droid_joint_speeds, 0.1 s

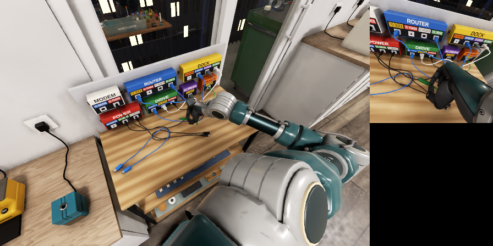R joints -44 55 35 128 44 -55 63, 393 -377 149, 22 33 -92, 81 -59 -2, 0, tips 17 37 107, 19 52 108, 7 45 63, -10 43 56, -22 42 50. Torso joints 757. Base. Head -46 52. Camera 103 -59 672, 43 -44 -79, -72 -70 0

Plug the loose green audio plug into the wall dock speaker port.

[0.23, 0.00, 0.06, 0.04, -0.30, -0.58, 0.61, 1.00, -0.010, -0.049, 0.020, -0.010, 0.041, 0.030, 0.000, 0.000, 0.000, 0.000, 0.000, 0.000, 0.000, 0.000, 0.000, 0.000, 0.000, 0.000, 0.00, 0.00, 0.00]
